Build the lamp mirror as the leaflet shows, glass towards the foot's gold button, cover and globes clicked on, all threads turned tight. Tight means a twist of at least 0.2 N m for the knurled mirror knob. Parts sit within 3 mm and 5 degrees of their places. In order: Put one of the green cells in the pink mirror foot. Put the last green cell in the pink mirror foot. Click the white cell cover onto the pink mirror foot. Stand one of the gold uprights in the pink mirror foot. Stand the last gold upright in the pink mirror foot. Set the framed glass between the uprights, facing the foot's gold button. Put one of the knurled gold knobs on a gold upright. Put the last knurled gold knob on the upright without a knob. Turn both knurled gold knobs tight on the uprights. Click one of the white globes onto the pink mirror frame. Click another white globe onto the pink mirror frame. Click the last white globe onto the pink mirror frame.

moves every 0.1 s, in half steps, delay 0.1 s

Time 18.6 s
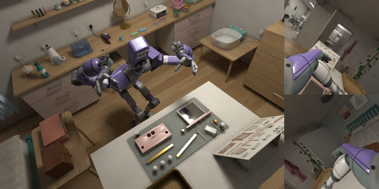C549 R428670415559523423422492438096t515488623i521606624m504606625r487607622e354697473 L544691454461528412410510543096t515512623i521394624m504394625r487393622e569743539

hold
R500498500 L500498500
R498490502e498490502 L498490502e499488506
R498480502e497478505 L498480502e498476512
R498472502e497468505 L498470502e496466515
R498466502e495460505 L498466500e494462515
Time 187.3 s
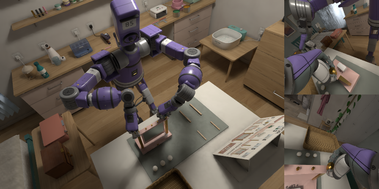C549 R464710361501600500491500400019t514530624i524563625m506564625r490543556e388652386 L506710384500600500600500502018t516469624i523435625m505437625r490457555e553665453

R498498502500570502500i498487496 L498498500500570498500t500474490i498514496e427490449
R500498502500552502500 L498498500500550498500
R500500502500536500500i497488496e534490495 L500498502500534498500
R500500502500520500500t504522492m499490495 L500498502500522498500t500476491i499513496m501512495
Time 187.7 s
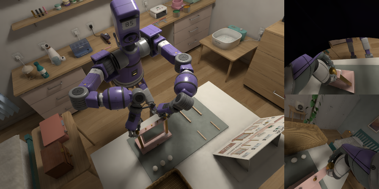C549 R464710361500600499447499415018t514530624i525563625m507564625r490543556e403650382 L505710384499600500590501457018t515470624i523435625m505437625r490457555e538665442

Rt504521493i497489496m499491496 Lt500481494i499510497m501510496
Rt503520493 Lt499486496i499507498m500508497
Rt503521492 Lt499487496m500507497
Rt503523492i498488496m500490496 Li499506498
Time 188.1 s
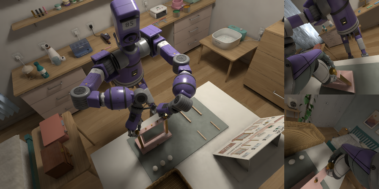C549 R464710361500600500442499418019t515530624i523564625m506564625r490543556e405649382 L505710384500600500587500451020t514471624i524436625m506437625r490457555e535665440

Rt504525491i498487496m500489496 Lt500484495i499507498m500508497
R500498500500502500500t504526490i498486495m500488495 Lt501483494
Lt501482494i498508497m499509496
Rt503525490m500489495 Lt501481494m499510496
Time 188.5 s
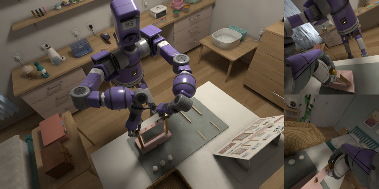C549 R464710361500600500442499419018t515530624i524564625m506564625r490543556e405649382 L505710384500600500587500451019t514470624i524436625m506436625r490457555e535665440

Rt503525491 Lt502480493i498509497
hold
Rt503524492i498487496
Rt503520493i498489496m500491496 Lt502483495i499508498m500509497
Rt501508498i499495499m500496499 Lt501493498i500503499m500504499
R498500500502498500500t500499500i500501500m500501500 Lt500501500i500499500m500499500
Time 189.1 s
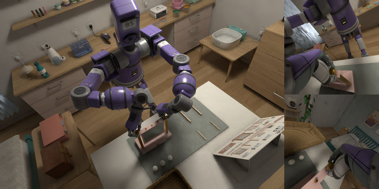C549 R464710361500600500442499419019t515530624i524564625m506564625r490543556e405649382 L505710384500600500587500451019t514470624i523435625m505436625r490457555e535665440

R498500500502496500500t500499500i500501500m500501500 L500498500500498500500t500501500
R500500500500494500500t500499500i500502500m500502500 L500498500500494500500t500501500i500498500m500498500
R500500500500486500500t500499500i500502500m500502500 L502498500500486500500t500502500i500498500m500498500
R500500502500478500500t500497500i500503500m500504500 L502500502500478500500t500502500i500498500m500498500
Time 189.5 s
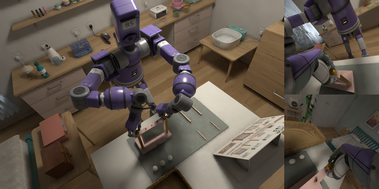C549 R464710361500600500444500417023t515528624i524566625m506566625r490543556e404649382 L505710384500600500588500453023t514472624i524433625m505434625r490457555e536665440

R500500502500462500500m500503500e469496507 L500500500498462500500
R500500500500446500500m500501500 L500500500498446500500t500502500m500498500r500501503
R500500500500428498500t500499500r500499502 L500500500500428500500t501502500r500501505e569498551
R498502500500414500500t500499500r500499505 L500504502500412500500m501498500r500501505
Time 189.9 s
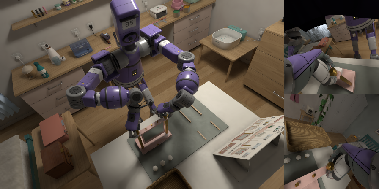C549 R464710361500600500468500405029t515525624i524569625m506569625r490543556e398649383 L506709384500600499598499478027t514474624i524432625m505432625r490457556e544665446

R498498500500402500500m500501500r500498507 L500500502500402500500i500499501r500501506e574482571
R500498500500396498500r500498506e409526541 L500498500498398502500r500501505
R498500500500400498500r500499505 L500498500498400502500r500501504
R498500500500410498500i499501500m501500500 L498496500498410502500e520430537
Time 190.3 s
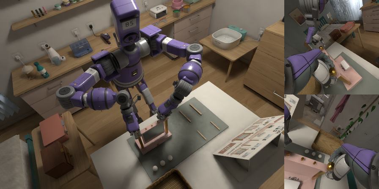C549 R464710362499600500536500407030t515524624i524569625m506569625r490540563e380654390 L506710384501600500589499546030t515476624i524431626m506430625r490459564e559661459

R500502498502416500500 L500502500500416502500
R500498498502422498500 L500498500500420502500
R500498498500422498500e493500505 L498498500500422500500e490462500
R500500498500422500500 L498502500500422500500e494512487
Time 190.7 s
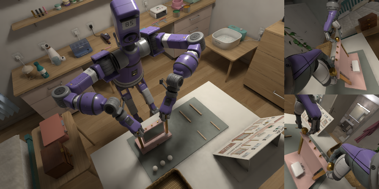C549 R464710362500600500584500446030t515524624i523570625m507570625r490540566e371658395 L506710385500600500545500589030t515476624i524431626m506430625r490459565e560647465

R502500498500416500500 L502500498498416500500e490524477
R500502500500412500500 L504498497498410500500
R500500500500404500500 L500498498500402500500
R500500500500394500500 L498498498500394500500e433484438
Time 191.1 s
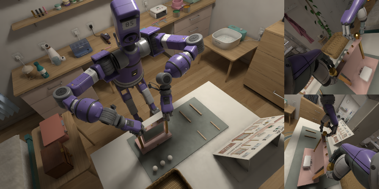C549 R464710361500600500600500503030t515524624i523570625m507570625r490540566e375658392 L506710385500600500487500599030t515476624i524431626m506430625r490459565e557649460

R502500502500392500500 L500500498500392500500
R502500502500392498500 L502500498500392500500e419492438
R500502502500400500500 L500502500502398500500e420494446
R500500500500408500500 L498498500502408498500
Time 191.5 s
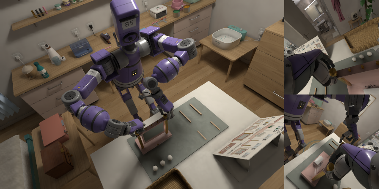C549 R464710361500600500570500572030t515524624i523570625m507570625r490540566e391658384 L506710384499600499421500562030t515476624i524431626m506430625r490459565e543647448

R500498500500426502500 L498498502502426498500e450528466
R500500500498442502500 L500500502500442500500e469544475
R500500500498462502500 L502502500500462500500
R500502500498476502500 L500504500502476500500
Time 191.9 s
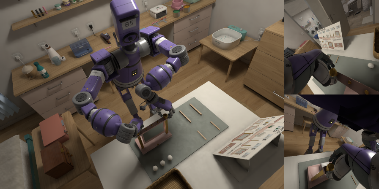C549 R464709361501600501521499598030t515524624i523570625m507570625r490540566e405658380 L506709384500600499400500510030t515476624i524431626m506430625r490459565e532651440

R500500500500488500500 L498500500
R500500500500496500500 L498500502500498500500
hold
hold
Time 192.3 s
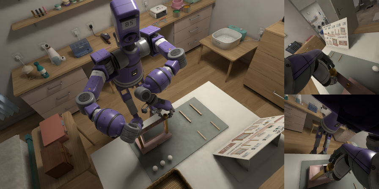C549 R464710361500600501510499600030t515524624i523570625m507570625r490540566e408658380 L505710385500600500400500499030t515476624i524431626m506430625r490459565e530653439

R498502500498502500500t500503500i500497500m500498500 L500502498t500498501i500505500m500503500
Rt500505500i500495500m500495500 Lt500496501i500507500m500505500
R500502500500504500500 L500502498500504500500t500496500m500505500
R502500500500508500500t500499500i500496500m500495500 L502500500500508500500i500503499m500501499
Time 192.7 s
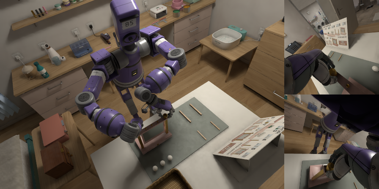C549 R464710361500600500511500599026t515526624i523567625m507567625r490540566e408658380 L505710384500600500400500499025t515474625i524435626m506433625r490459565e530653439

R500500500500516500500t501508498i500497499m499498499 L502500500500514500500t501489497i499506498m500504498r500500499
R500500500500526500500t502521493i499491497m499493496r500500497 L500500500500524500500t502478493i498511496m499509496r500500497
R498500500500542500500t504533487i498487495m499488494e465494508 L500500500500542500500t503468487i498516494m499514494e527472518
R500500500500558500500i498486495m500487494r500500497 L500500500500558500500t503468487i498517494m499514494r500500497
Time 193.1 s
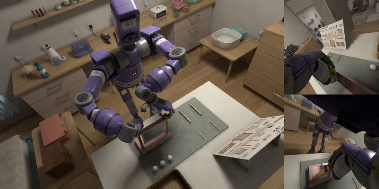C549 R464710361500600500522500598020t514529624i524564625m506564624r490540565e405659380 L506710384500600500401500510020t515471624i523437625m506436624r490459564e532653440

R500498500500576500500t505530488i498485495m500486494r500500497 L500498502500576500500m500514494r500500497
R500498500500590500500 L500498502500590502500m500515494
R500500500498600498500r500500497e408498535 L500500500500600502500t502472489i497515495m500514495r500500497
R498500500498604498500r500501497 L500500500500604500500t502475490i497513495m500512495
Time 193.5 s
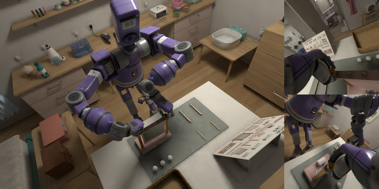C549 R464710361499600500569501573018t514530624i524564625m507564624r490540561e392659384 L506710384500600500420500560018t516470624i525439625m506436624r490459560e543648447

R498500502500604498500 L500500502500604500500t501478492i497511496m500510496r500499497e571508563
R500500500500602498500 L500500500500602502500t500484495i497508497m500507497
R500500500500596498500t505529488r500501498 L502500500500596502500t500486496i498507498m500506498r500499498e547514549
R500500500500590498500 L502500500498590502500t500487496r500499499
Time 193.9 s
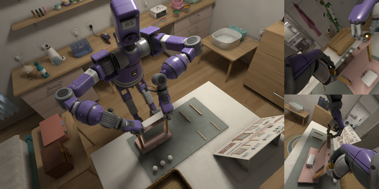C549 R464710361499600500600501506018t514530624i524563625m507564624r490541558e375658392 L505710384501600501483500598019t515471624i524438625m506436625r490459557e557650459

R500498502500586498500t505528489i497486495m499487495r500501499 L502500500498586502500t500485496r500499499
R500498500500584500500e498490500 L502500498500582502500t501482495i498509497m500508497
R502500500500586500500 L502500498500584500500t501481494i498510497m500509497
R502500500500586500500t505527489r500501499 L502500498500586500500e493536485
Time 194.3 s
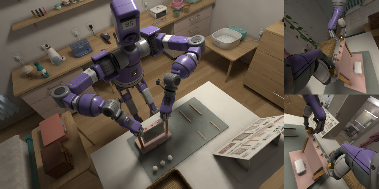C549 R464710362499600500584500446019t514530624i523564625m506564624r490542556e371658395 L505710385500600500545500590019t515471624i524438625m506436625r490457556e562655465

R500500500500584500500 L502500498500584500500
R500500498500590500500t505527490 L500500498500590500500
R500500498500600500500 L500500500500600500500t500483495i498509497m500508497
R502500500500602500500 L500500500500602500500e434518432
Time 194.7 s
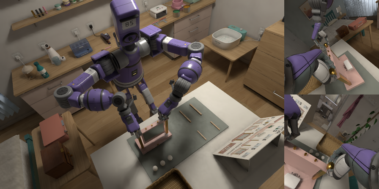C549 R464710362500600500535500406019t514530624i523564625m506564624r490543555e379655390 L506710384500600500589500545019t515471624i524438625m506436625r490457556e559664459

R502498500500598502500e597472464 L500500500500598500500
R500498500500584502500 L500498500500584498500
R498498500500570502500t505526490i498487495m499488495 L498498500500570498500t500484495i498508497
R500498502500552502500 L498498500500552498500
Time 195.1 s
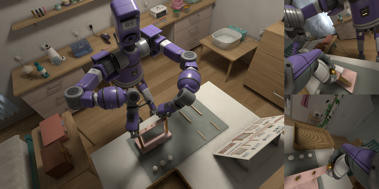C549 R464710361500600500467500405019t514530624i523564625m506564624r490543555e397650383 L506710384499600500598501478019t515471624i524438625m506436625r490457556e545667446

R500498502500534500500e534486495 L500498500500534498500
R500498502500520500500 L500498500500520498500t500482494i499509497
R500498500500510500500t504528489i498485495m500487495 L500498502500508498500t500481494i499510497m500509496
R500498500
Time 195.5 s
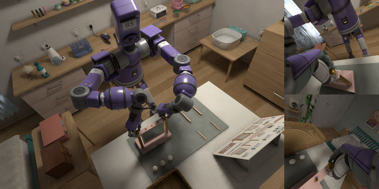C549 R464710361500600500442500418019t515530624i523564625m506564624r490543555e405649382 L505710384499600500588501452019t515471624i524438625m506436625r490457556e536666440

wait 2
Rt503527490i498486496m500488495 L500498500
Rt503526490m500489495 Lt501483494i498508497
Rt503525491i498487496
Rt503523492i498488496m499490496
Rt502521493m499491496 Lt501481494i498509497
Rt502520493i498489496 Lt501478493i497510497m500510496
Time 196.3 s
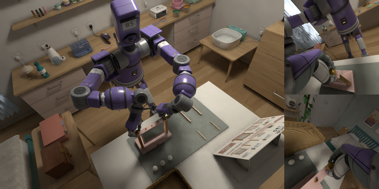C549 R464710361500600500441500419019t515530624i524564625m506564625r490543555e405649382 L505710384500600500587500451019t515471624i524438625m506436625r490457556e535666440

Li497511497m500511496
Rt502517495i499491497m500493497 Lt501481494i498509497m500509496
R498498502500498500500t501507498i500496499m500497499 Lt500492498i500504499m500504499
Rt500499500i500500501m500501500 L500498502500502498500t500501500i501500500m499500500
R498498500502496500500t500499500i500501500 L500498502500500498500t500501500i500499500m500499500
R500498500502494500500t500499500i499502500m500502500 L500500502500494500500t500501500i500498500m500498500
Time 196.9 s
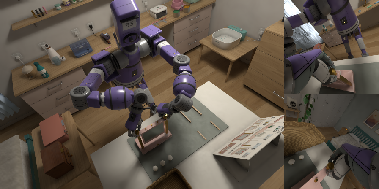C549 R464710362500600500442500419021t515528624i524565626m506565625r490543555e405649382 L505710384500600500587500451021t515472624i525438626m506435625r490457556e535666440

R500498500500486500500t500499500i500502500m500502500 L500500502500486500500t500502500i500497500m500498500e518496511
R500500500500478500500t500497500i500503500m500503500 L500500500500478500500t500503500i500496500m500497500
R500500502500462500500 L500500500500462500500
R498502500500446500500r500499502 L500502500500446500500i500496500m500499500r500501504
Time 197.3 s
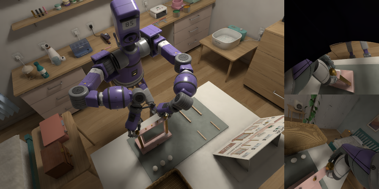C549 R464709362500600500450500413026t515526624i524567626m506567625r490543555e402648382 L506710385500600500591499459026t515475624i525434626m506432625r490457556e539665442

R500500500500428500500m500501500r500498506e432506519 L500500500500428500500i499497500r500501505e569500551
R500500500500414500500r500497507 L500500500498414500500r500501506
R500498500500402500500i500501500m501501500r500498506 L500500502498402500500m500499500r500501505
R498500500500396500500r500499505 L500500502498396502500r500501505e564470569
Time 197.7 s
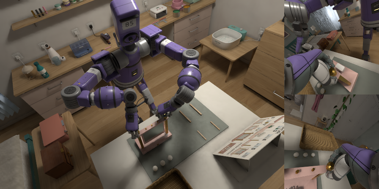C549 R464710362499600500498500400029t515524624i524569626m506569625r490541561e389650386 L506710384502600500600499509030t515476624i524431626m506431625r490459561e552666452

R498498500500402498500r500500503 L500498500498402502500e544444556
R498498500502410498500 L500498500498410502500
R500498498502416498500 L500498500498416502500e506428525
R500500498500420498500 L500500500500418502500
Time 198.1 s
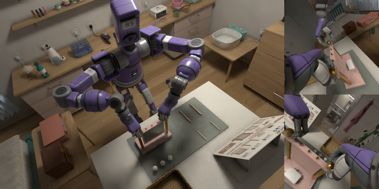C549 R463710362499600500565501424030t515524624i524570626m507570625r490540565e374657394 L506710385501600500569499572031t515476624i524430626m506430625r490460566e562656464

R500500498500420498500e495500505 L498500500500420502500e492468499
R500500498500416500500 L498500500500418500500e493520485
R502500498500412500500 L502500498500412500500e485532470
R500502500500410500500e535512476 L502500498498406500500
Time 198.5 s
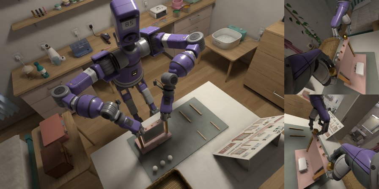C549 R463710362500600500596500473030t515524624i524570626m507570625r490540565e372657395 L505710385501600500518500598031t515476624i524430626m506430625r490460566e560650464

R500500500500400500500 L500500498498400500500
R500498502500394500500r500500501 L500496498500396500500e435484440
R502498502500394500500 L502496498500392500500
R502502502502394500500 L500500500500392500500e417486439
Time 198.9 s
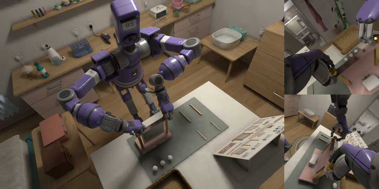C549 R463710362499600500591501542030t515524624i524570626m507570625r490540566e382658388 L505710385500600500449500586031t515476624i524430626m506430625r490460566e552650454

R500504500502400500500 L500504500502400500500
R500500500500412500500 L500498500502412498500
R500500502498428502500 L498502502502426500500
R500500500498444502500e553490489 L498500502500444500500
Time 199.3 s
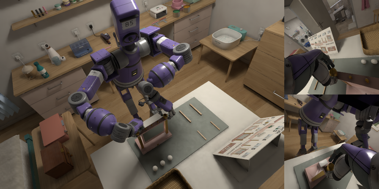C549 R464710362501600501541499591030t515524624i524570626m507570625r490540566e400659381 L506710384500600499405500531031t515476624i524430626m506430625r490460566e537650443

R500500500498462500500 L500500500500464500500
R500500500500478500500 L500500500500478500500
hold
hold
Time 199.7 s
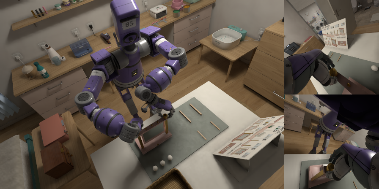C549 R464710362500600500511500599030t515524624i524570626m507570625r490540566e407658380 L506710385500600499400500501031t515476624i524430626m506430625r490460566e531653439

hold
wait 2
R500500500500498500500
R500502500
L500502500
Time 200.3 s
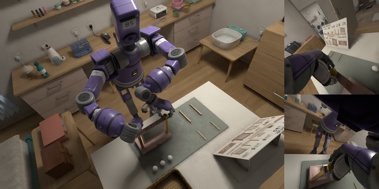C549 R464710362500600500510500600030t515524624i524570626m507570625r490540566e408658380 L505710385500600499400500500031t515476624i524430626m506430625r490460566e531653439

hold
hold
Ri500499500 Li500501500
R502500498498502500500t500504500i500494500m500496500 L500498500502500500500t500495500i500506500m500505500
R502500498498504500500
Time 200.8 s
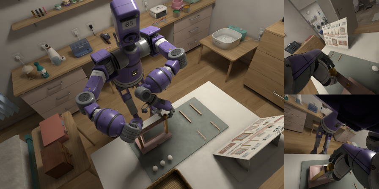C549 R464710362500600501510499600030t515524624i524570626m507570625r490540566e408658380 L505710385500600499400500500031t515476624i524431626m506430625r490460566e531653439

R500500500500506500500t500504500i500495500m500496500 Lt500495500i500505500m500505500
R500500500500508500500t500501500i500499500m499500500 L500500500500506500500t501495499i500503499m500502499
R500500500500514500500t501512497i499494498m499495498r500500498 L500500500500516500500t502483495i499509497m500507497r500500498
R500500500500524500500t502524492i498488496m499490496r500500497 L500500500500526500500t503471489i498515495m499512495r500500497
